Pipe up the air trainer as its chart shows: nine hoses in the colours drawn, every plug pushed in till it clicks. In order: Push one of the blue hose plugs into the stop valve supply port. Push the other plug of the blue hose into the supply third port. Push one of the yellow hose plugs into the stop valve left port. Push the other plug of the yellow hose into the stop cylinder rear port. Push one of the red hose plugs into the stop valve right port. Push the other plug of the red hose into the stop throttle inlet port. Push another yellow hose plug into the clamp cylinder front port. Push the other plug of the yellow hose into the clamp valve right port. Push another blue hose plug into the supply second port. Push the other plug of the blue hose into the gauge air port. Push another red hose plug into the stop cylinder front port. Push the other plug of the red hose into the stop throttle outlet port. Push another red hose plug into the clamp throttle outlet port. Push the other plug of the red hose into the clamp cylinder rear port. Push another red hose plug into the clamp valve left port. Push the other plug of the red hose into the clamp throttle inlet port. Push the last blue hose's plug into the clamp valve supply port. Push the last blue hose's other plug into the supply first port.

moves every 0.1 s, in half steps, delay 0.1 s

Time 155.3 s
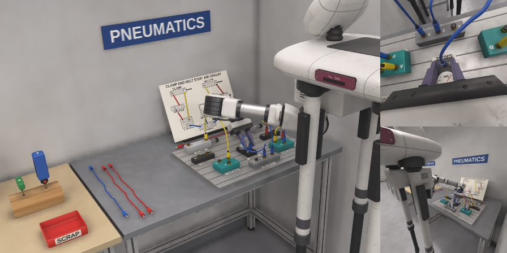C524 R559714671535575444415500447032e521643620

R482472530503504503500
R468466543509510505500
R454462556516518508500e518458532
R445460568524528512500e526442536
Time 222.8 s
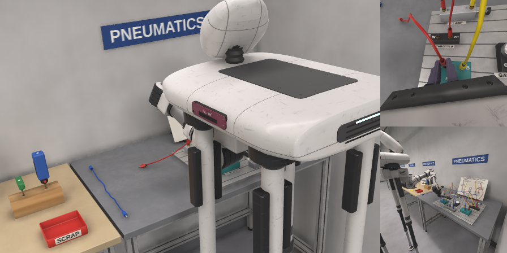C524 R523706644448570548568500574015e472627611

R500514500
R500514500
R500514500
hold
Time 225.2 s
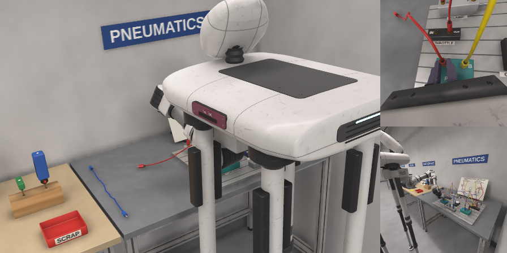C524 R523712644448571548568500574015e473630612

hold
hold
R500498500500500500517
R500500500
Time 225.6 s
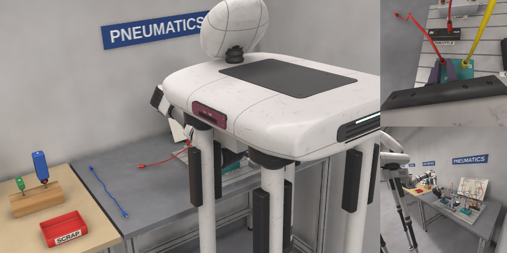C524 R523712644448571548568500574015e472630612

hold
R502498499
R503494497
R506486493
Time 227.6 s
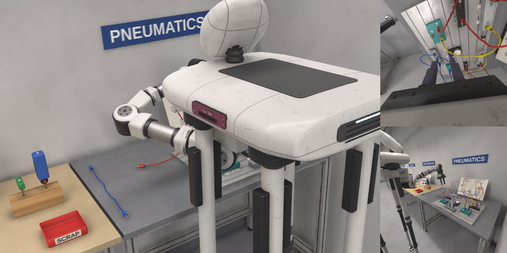C524 R521662646532593519451499587032e441637575

R386484524517422484500e471516399
R375490525515424490500
R373496528515432491500
R372498530516442494500
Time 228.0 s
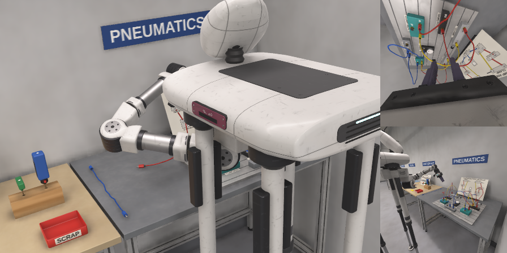C524 R494657652522583551409500541032e434641550

R372502530515450498500
R372508530515454500500
R375516527515450500500
R381528520512444501500
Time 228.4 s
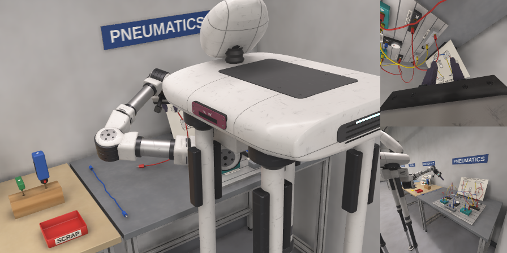C524 R471658657506577563400500509032e433643542

R396546512512436503500
R410566505509430504500
R431586502509424504500e499520529
R446602500507422506500e500530556
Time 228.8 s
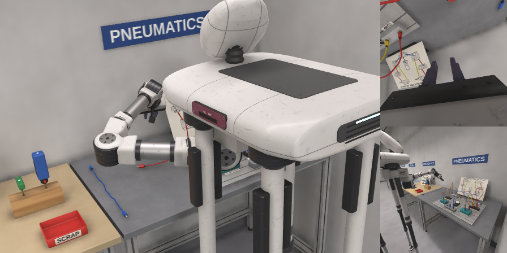C524 R445669660470571564410500457032e433646540

R463614500505420505500e503542583
R471618501501418504500
R477616500498420501500
R478610498496426499500e526524606
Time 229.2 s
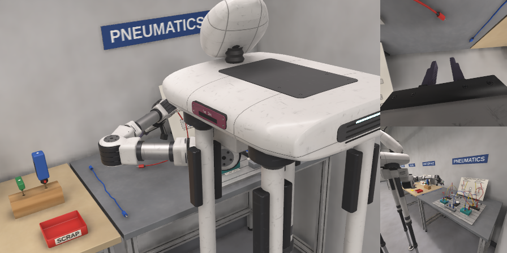C524 R437693660438568538448500414032e435656559

R482600497497438497500e524494587
R484582498499452498500e523484570
R488562499499468498500e517488546
R492546500499484498500e511500528
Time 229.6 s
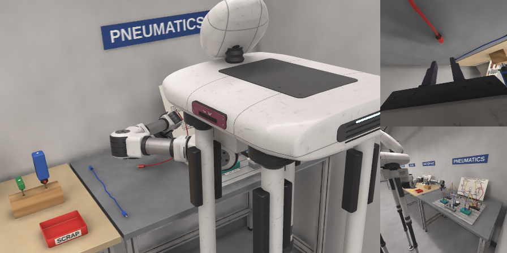C524 R433712659429570509488500401032e439654574

R498530501501494498500
R500518500
R500506500500500500500
R500502500
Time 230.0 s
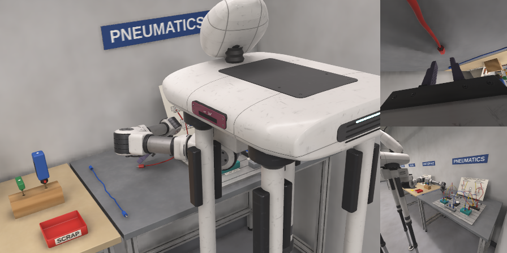C524 R432718659429571505492500400032e440656575

hold
hold
hold
R502508501499500496500
R502516499500500494500
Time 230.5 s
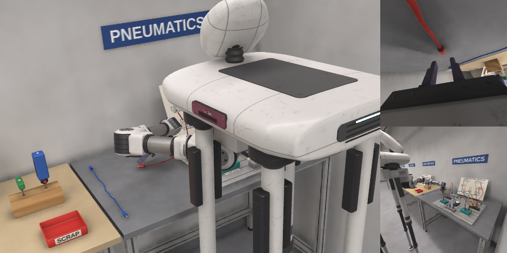C524 R433719660430571505492500400032e440656575

R502522499500502492500
R502524499500502492500
R502522501
R502520501
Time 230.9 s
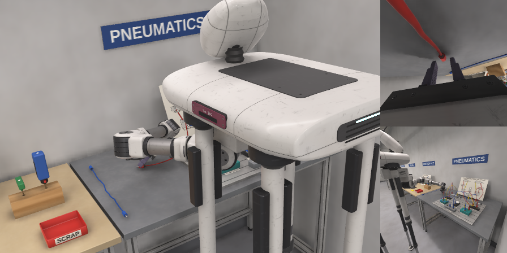C524 R433723659434575506492500400032e440658574

R502516501
R500510500
hold
R500502500
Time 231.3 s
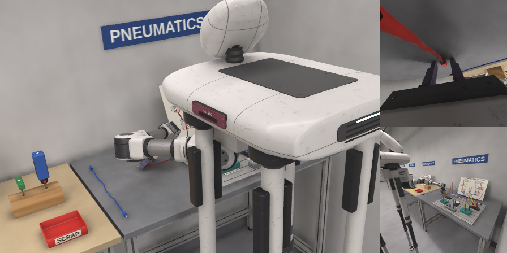C524 R433726659434575506492500400032e440660574

hold
hold
R500502500500500500469
hold
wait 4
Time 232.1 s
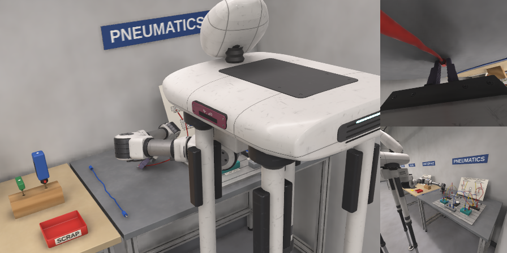C524 R433726659434575506492500400015e440660574

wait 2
R500498500
R500492500
R498482501
R500472500
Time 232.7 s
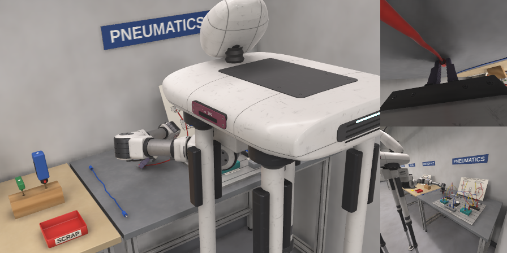C524 R433724659434575506492500400015e440659574

R500476500
R500488500
hold
hold
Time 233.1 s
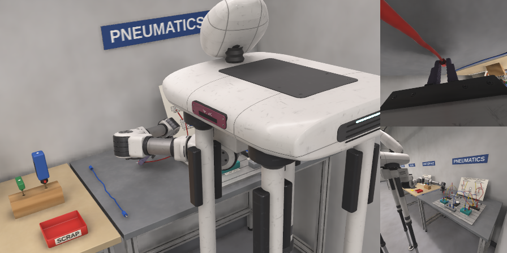C524 R433721659434575506492500400015e439657574

R500494500
R502484501499500498500
R512470501498498491500
R525458500499494481500
R541448501498492468500
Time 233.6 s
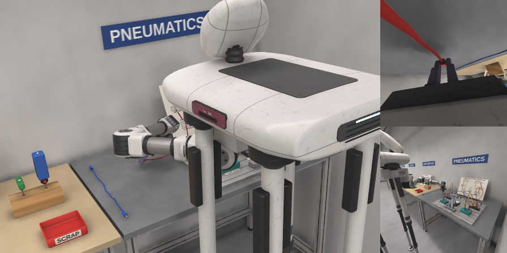C524 R435716659437578505493500400015e439655574

R560440501497488456500
R580444503498484444500e502488507
R598454503501482434500e502490507
R611468503502482428500e501514502
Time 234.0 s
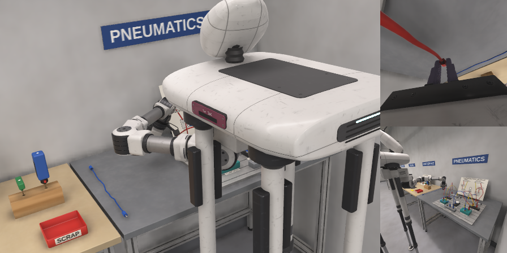C524 R449705660467594500502500400015e439653575

R621478503505482425500
R625492504508482423500
R625498504510482424500
R621504505511482428500
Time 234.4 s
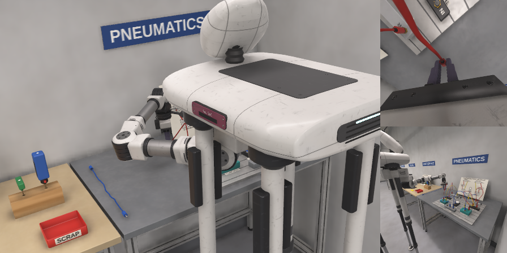C524 R474701661520598504515501401015e440666573

R612508505514482433500
R596514503513486443500
R574520501509488457500
R549524501508492471500e523570477
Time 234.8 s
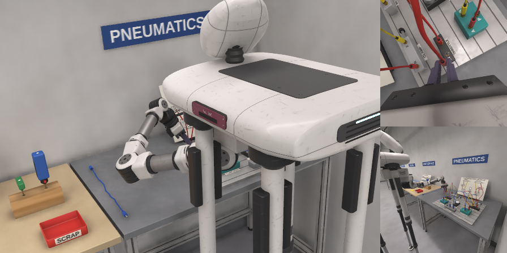C524 R494702661556582515525501403015e442681568

R529524501504496485500e518550486
R512520501502498492500e510526492
R504514499e505510497
hold
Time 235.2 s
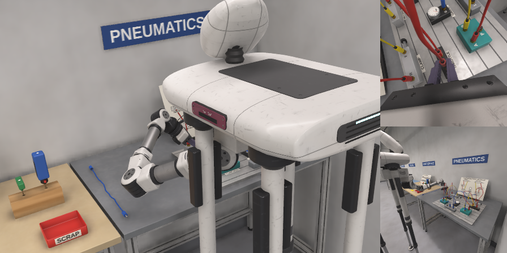C524 R501707662566572520529500404015e446691565

hold
R500502500
hold
hold
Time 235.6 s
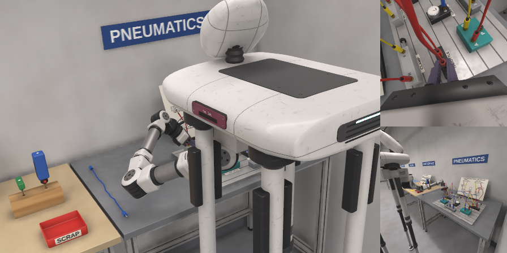C524 R501708662566572520530500404015e446692565

hold
R498502499
R496504499
R497508497
R497510497
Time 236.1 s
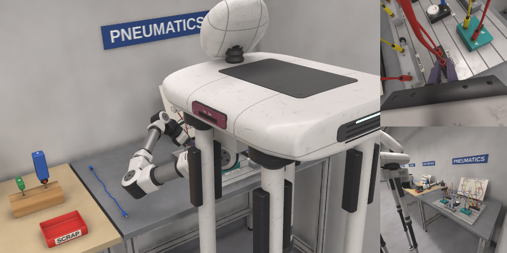C524 R500709661566572520530500404015e446692564

R498512499
R498516499
R500516500
R500514500
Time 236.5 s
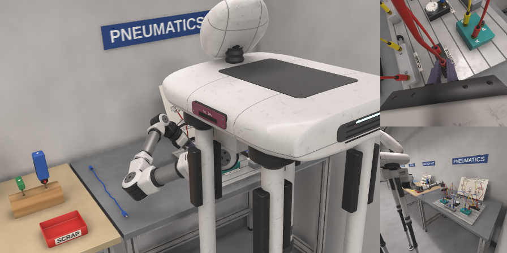C524 R500711661566572521530500404015e447694563

R500510500
hold
hold
R500510500
R500514500
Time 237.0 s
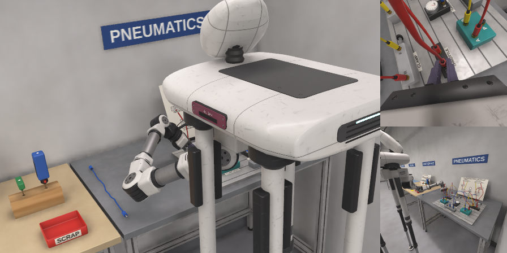C524 R500712661567572521530500404015e447694563

R500518500
R500524500
R500528500
R500532500
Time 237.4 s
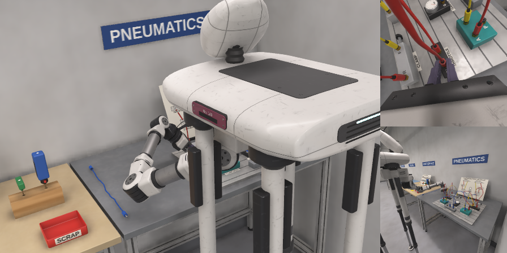C524 R500713661567571521530501404015e447695563

R500518500
R500510500
R500504500
R500498500
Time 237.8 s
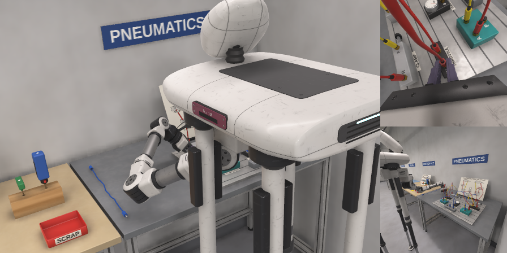C524 R500714661567571521530501405015e448695562

hold
R500496500
hold
hold
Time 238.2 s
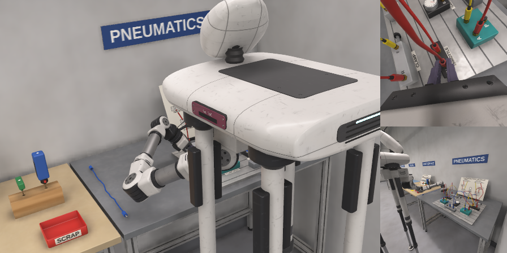C524 R500714661566572520530500404015e447695563

R498498499500500500517
hold
hold
hold
R494496498
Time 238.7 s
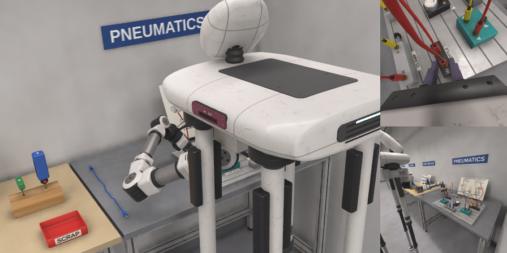C524 R500714661566572520530500404032e447694563

R488490497
R479480494499504502500
R467472491499508504500
R454462488498520506500
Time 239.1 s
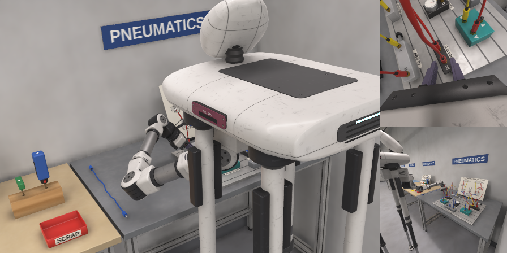C524 R496710660566573518527500404032e445691563

R441454487499534512500
R431446486499550518500
R426444484500562523500e485398556
R422442483501572527500e486366552
